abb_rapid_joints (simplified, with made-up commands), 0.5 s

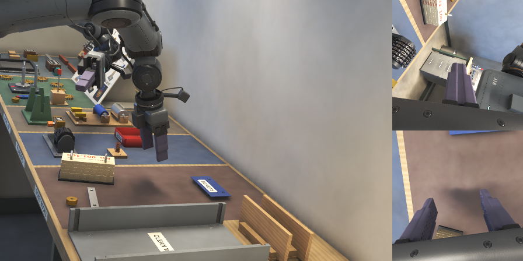R joints 112 32 -124 103 -55 1 -28, 548 -159 95, 26 9 -96, 14 -99 -5, 68. L joints 94 48 -106 97 -42 66 -53, 413 97 187, -54 -77 -34, -20 -28 94, 0. Torso joints 478. Base. Camera -3 -1486 577, 43 86 -28, 90 -40 15
T_ROB_R: MoveAbsJ [112.5,31.7,-123.8,103.5,-54.8,1.0,-27.5], v10, fine, tool0;
T_ROB_R: g_MoveTo 67.8;
T_ROB_L: MoveAbsJ [93.5,47.9,-105.8,97.2,-41.6,66.2,-52.5], v10, fine, tool0;
T_ROB_L: g_MoveTo 0.0;
Set_torso [478.4];
Set_base [0.0,0.0,0.0];

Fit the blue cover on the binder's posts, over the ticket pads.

T_ROB_R: MoveAbsJ [103.8,26.3,-125.5,70.6,-48.1,24.9,-66.0], v300, fine, tool0;
T_ROB_L: MoveAbsJ [93.6,48.0,-105.7,97.3,-41.6,66.2,-52.5], v10, fine, tool0;
Set_torso [477.4];
Set_base [0.1,0.0,0.0];
